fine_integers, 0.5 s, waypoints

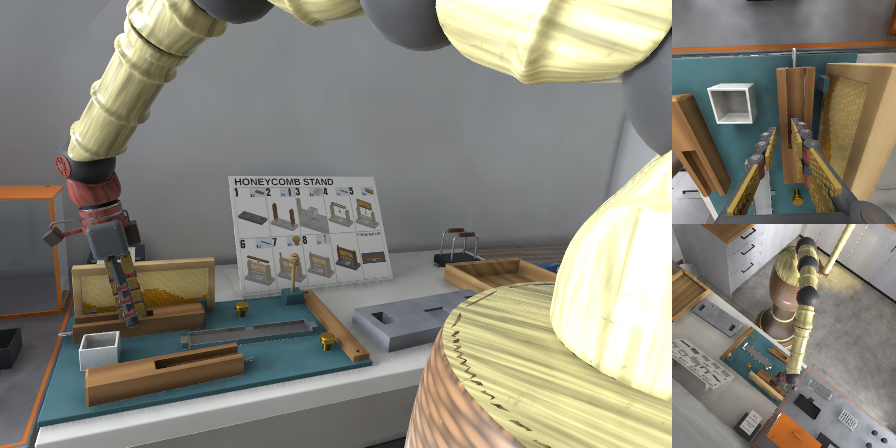R 780 87 906, -7 -18 -98, 93 -36 0, 24. Base. Camera 23 361 1272, 67 -70 -24, -71 -70 7
78020,8717,90628,24914,17111,-2498,2367,0,0,0

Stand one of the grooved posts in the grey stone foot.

77991,8661,90470,24903,17110,-2484,0,-4,-1,0
